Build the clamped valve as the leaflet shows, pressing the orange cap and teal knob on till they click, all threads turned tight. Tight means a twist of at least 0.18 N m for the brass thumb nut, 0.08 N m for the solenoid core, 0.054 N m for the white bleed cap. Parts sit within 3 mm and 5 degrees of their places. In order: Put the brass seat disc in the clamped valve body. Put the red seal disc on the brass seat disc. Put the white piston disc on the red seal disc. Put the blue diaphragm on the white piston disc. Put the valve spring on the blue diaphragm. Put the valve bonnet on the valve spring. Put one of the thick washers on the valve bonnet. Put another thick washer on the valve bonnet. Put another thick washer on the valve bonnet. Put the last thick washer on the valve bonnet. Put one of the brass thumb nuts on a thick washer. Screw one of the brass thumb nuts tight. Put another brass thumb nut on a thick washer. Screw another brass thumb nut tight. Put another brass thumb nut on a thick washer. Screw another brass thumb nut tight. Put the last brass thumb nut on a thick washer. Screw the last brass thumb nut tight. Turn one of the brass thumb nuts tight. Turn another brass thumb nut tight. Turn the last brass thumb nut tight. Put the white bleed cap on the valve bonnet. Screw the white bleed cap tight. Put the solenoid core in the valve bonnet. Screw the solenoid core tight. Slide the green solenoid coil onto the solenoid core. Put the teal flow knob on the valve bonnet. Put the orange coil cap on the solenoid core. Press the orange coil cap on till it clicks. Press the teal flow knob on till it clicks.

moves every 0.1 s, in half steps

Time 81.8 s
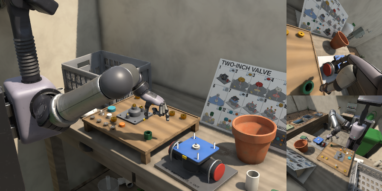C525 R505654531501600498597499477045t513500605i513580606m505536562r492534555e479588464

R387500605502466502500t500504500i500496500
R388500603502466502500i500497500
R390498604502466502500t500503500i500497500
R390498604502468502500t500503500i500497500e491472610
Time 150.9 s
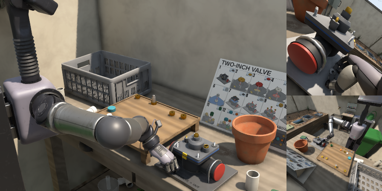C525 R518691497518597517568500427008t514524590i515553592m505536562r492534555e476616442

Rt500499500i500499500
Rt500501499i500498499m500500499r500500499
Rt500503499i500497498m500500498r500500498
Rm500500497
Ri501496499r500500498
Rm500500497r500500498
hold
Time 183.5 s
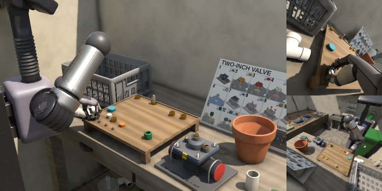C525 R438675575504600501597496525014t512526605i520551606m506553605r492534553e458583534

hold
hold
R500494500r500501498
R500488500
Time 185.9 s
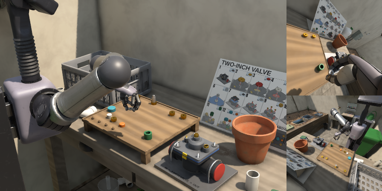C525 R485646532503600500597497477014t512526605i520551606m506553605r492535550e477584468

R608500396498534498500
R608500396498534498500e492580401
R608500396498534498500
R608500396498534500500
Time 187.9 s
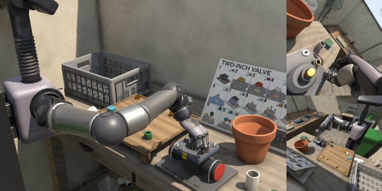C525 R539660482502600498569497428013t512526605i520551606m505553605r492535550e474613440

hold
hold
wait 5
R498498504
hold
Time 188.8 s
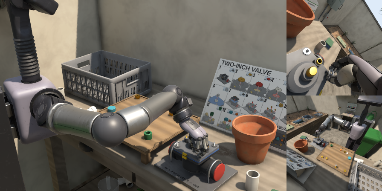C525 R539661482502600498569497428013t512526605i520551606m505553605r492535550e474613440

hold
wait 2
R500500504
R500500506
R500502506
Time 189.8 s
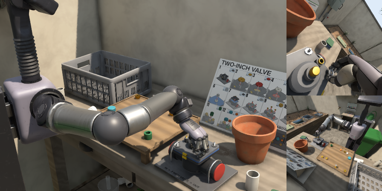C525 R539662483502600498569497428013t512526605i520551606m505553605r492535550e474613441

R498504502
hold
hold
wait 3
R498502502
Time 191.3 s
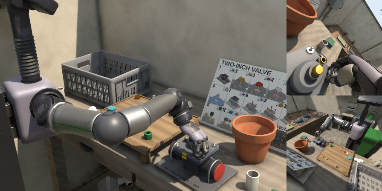C525 R539664483502600498569497428014t512526605i520552606m505553606r492535550e475613441

Rt500496500i500504500m500504500
Rt500495500i500504500m500504500
Rt501491500i500508500m500506500r500499502
Rt501491500i499506500r500499504
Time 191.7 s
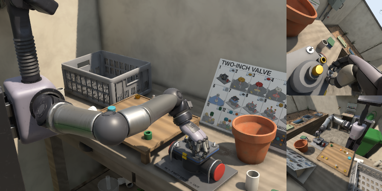C525 R539664483502600498569497428023t512522604i520557606m505558606r492535550e475613441

Rt501492500r500499504
R498500502t501494500i500501499r500500503
hold
R498492502r500500501
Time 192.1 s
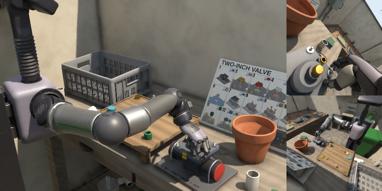C525 R539664483502600498569497428033t513515604i520561605m505561606r492534555e475613441

R498482502t501498500
R498470502t500500501
R498456500t500504500
R498442500
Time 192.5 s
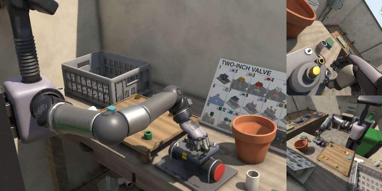C525 R539661483502600498569497428034t513515605i520561605m505561606r492534555e474613441

R498430506
R498420530
R498420560500498500500
R498436596500496500500e530434566
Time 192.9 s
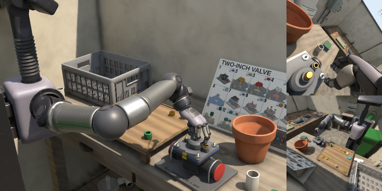C525 R539652484502600498569497428031t513517604i520561605m505561606r492534555e475608443

R497462624500494500500e539436584
R496482640500494500500
R495494648502492502500t499499500i500501500
R495500650502492502500
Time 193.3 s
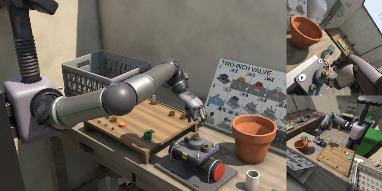C525 R539645505502600498572497430031t513517604i520561605m505561606r492534555e481598458

R495500650502492502500m501501499
R495500650502494500500
R493500650502494500500m500501500
R493500648502494500500
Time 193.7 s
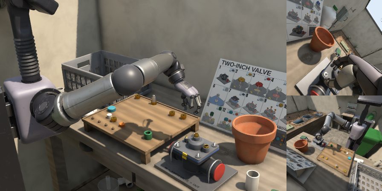C525 R538645528501600499574498433032t512517604i520562605m506562605r492534555e486593477

R493500646502492500500t500499500i500501500m500501500
R496500640502492500500
R494500634
R495506624502494500500
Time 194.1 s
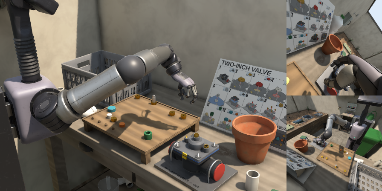C525 R538645550501600499576499436034t512516604i520563605m505563605r492534555e486593497

R493514614502494500500
R494530594
R496546574500496500500
R497558548
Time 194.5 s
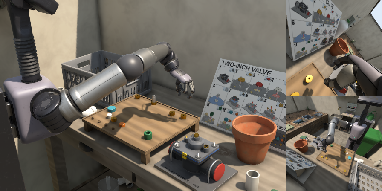C525 R537649566500600500578500437034t512516604i520563605m505563605r492534555e485598512

R498564528
R497562512
R498556504
R498548500
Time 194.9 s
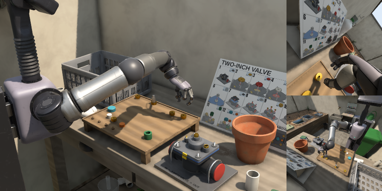C525 R537659569500600499578499438034t512516604i520563605m505563605r492534555e485603516

R498538500
R498530500
R496520500
R496512500
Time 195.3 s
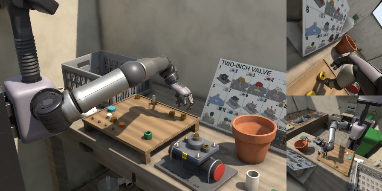C525 R537665569500600499578499438034t512516604i520563605m505563605r492534555e486605517

hold
hold
hold
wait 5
R496508500502500500500
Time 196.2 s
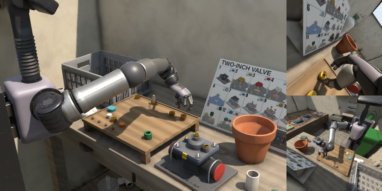C525 R537666569500600499578499438034t512516604i520563605m505563605r492534555e486606517

R496520500
R496528500
R498532500
R498530500
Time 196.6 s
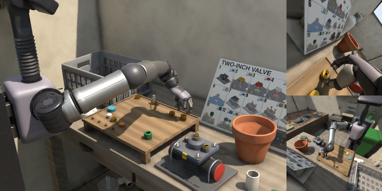C525 R537669569500600500578500438034t512516604i520563605m505563605r492534555e487607516

R498528502
R498524500
R496518500
R498514500
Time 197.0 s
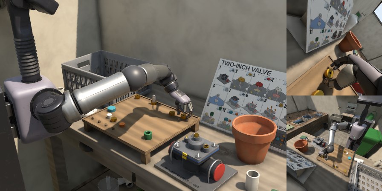C525 R537674569500600500578500438034t512516604i520563605m505563605r492534555e487609517

hold
R498504500
hold
R496500500t500504500i500497500m500496500
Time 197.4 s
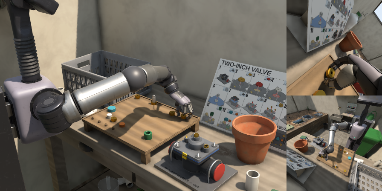C525 R537675569500600500578500438034t512516604i520563605m505563605r492534555e487610517

Rt500505500i500496500
Ri500496500m500496500
Rt500504500i500496500m500496500
Rt500503500i500496500m500496500
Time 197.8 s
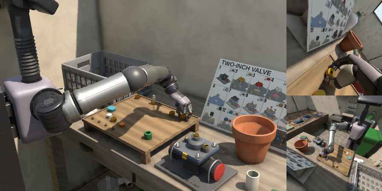C525 R537675569500600500578500438025t512521604i520558605m505558605r492534555e487610517

Rt500503500i500496500m500496500
Rt500501500i500496500m500495500
Ri499500500m500499500
Rt501507498i499498499m500498499r500500499
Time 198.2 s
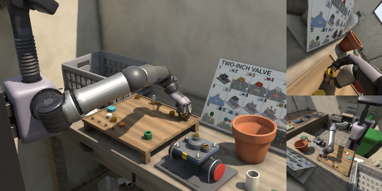C525 R537675569500600500578500438021t512521605i520555605m505555605r492534555e487610517

Rt501514497i499496499m500496498r500500497
Rt501515496i499494498
Ri499493498m499494497
Ri499492498m499493497r500500498
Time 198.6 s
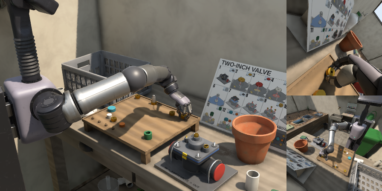C525 R537675569500600500578500438019t513524604i520556605m505555605r492534552e487610517

Rr500500498
Rr500500498
hold
Rm500494498r500500498
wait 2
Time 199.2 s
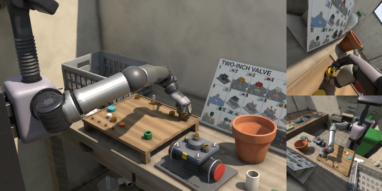C525 R537675569500600500578500438019t513524604i520555605m505555605r492534549e487610517

R498492500r500501499
R498486500
R498478500
R498470500r499501499
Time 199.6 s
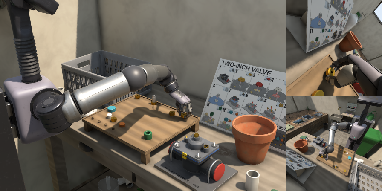C525 R537673569500600500578500438019t513524604i520555605m505555605r492535548e487609517

R498460500
R498450500
R496434500
R498416500
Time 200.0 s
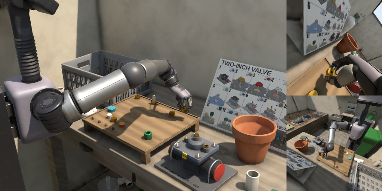C525 R537666569500600500579500438019t513524604i520555605m505555605r491536547e486606516

R498394492500498500500
R503380480500494500500
R511390447500484500500
R519414413500472500500
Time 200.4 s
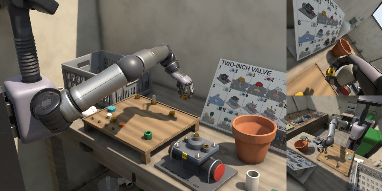C525 R538649565500600500581500442019t513524604i520555605m505555605r491536547e485598512

R525446383500464500500
R530472366500458500500
R530490360500456500500t500513496r500501499
R530496360500456500500e496516335
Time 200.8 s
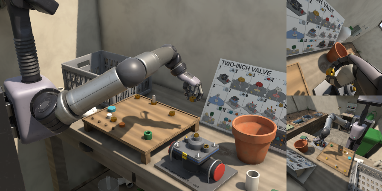C525 R544644545500600500592500461018t512524604i520555605m505555605r491536547e487593489

R530498362500456500500
R530498364500456500500
R530500368500458500500
R528500375500460500500
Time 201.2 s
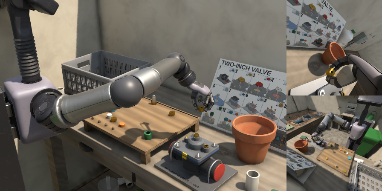C525 R549644523500600501599500483018t512524604i520555605m505555605r491536546e485598466

R527500383498462500500
R525500391498466500500
R524506401498468500500
R521514411500472498500
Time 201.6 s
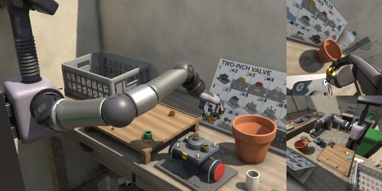C525 R553645507499600500600501502018t512524604i520555605m505555605r491536546e480605451

R516526427500476498500
R511538445500482500500
R506546466
R503550484
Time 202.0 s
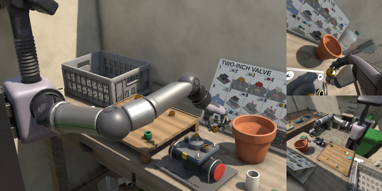C525 R556651498499600500599501511018t512524604i520555605m505555605r491536546e477611444

R500546494
R498538500
R498528502
R498520502
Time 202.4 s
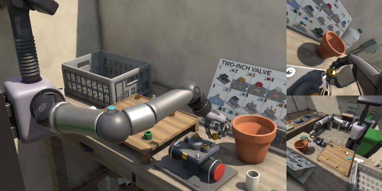C525 R556657498499600500599501511018t512524604i520555605m505555605r491536546e477613444

R498512502
hold
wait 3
R498500500
hold
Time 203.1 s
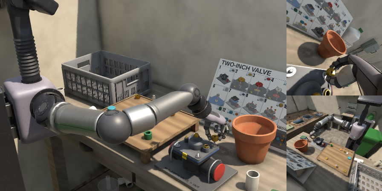C525 R556658498499600500599501511018t512524604i520555605m505555605r491536546e477613444

R496504500
R496506500
R496510502
R498510502
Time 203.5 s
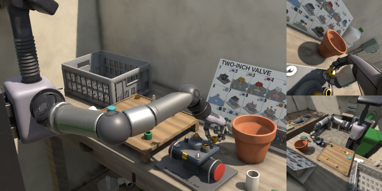C525 R556659497499600500599501511018t512524604i520555605m505555605r491536546e477614443

R498510502
R498510502
R498510502
R498512502
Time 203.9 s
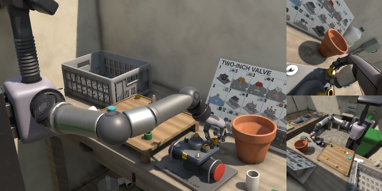C525 R556661497499600500599501511018t512524604i520555605m505555605r491536546e477614443

hold
R498506500
R498504500
R498498502
hold
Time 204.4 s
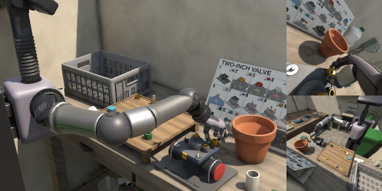C525 R556662497500600500599500511018t511524604i520555605m505555605r491536546e477614443

hold
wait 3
R498498500500502500500
R498498500500510500500t503517495i499490497m500492497
R498500502500544500500t503518495m500491497
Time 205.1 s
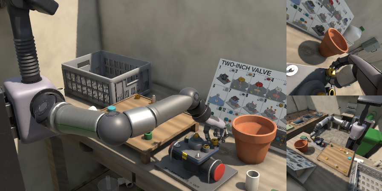C525 R556662497499600500599501510018t512524604i520555605m505555605r491536546e477614443

R498500502500582500500
R498500502500614500500t503518494i498490497
R498500502498630500500
R500500502498638500500
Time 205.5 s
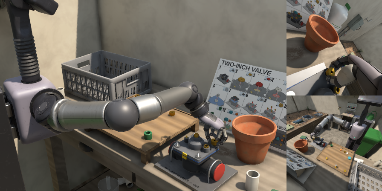C525 R556662497499600501589501454018t512524604i520555605m505555605r491536546e481609451

R500500502498642500500
R500500502498644498500
R500500502498644498500
R500500502498642500500
